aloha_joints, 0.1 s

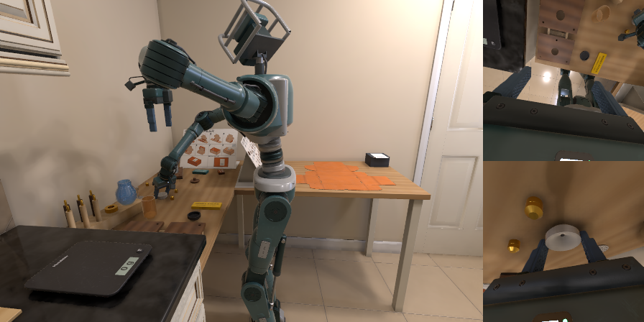R joints 72 10 -120 64 -127 58 -70, 563 -120 22, 40 -24 -88, 52 85 0, 58. L joints 124 57 -100 121 116 -97 64, 353 221 431, 0 0 -100, 0 -100 0, 110. Torso joints 497. Base. Camera -28 1017 536, 13 -95 -28, -99 -13 -3
[2.169, 0.994, -1.742, 2.104, 2.018, -1.694, 1.111, 1.00, 1.258, 0.173, -2.095, 1.109, -2.208, 1.012, -1.217, 0.53, 0.497, 0.000, 0.000, 0.000]

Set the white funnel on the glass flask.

[2.169, 0.994, -1.742, 2.104, 2.018, -1.694, 1.112, 1.00, 1.316, 0.211, -2.083, 1.201, -2.193, 1.056, -1.211, 0.47, 0.497, 0.000, 0.000, 0.000]
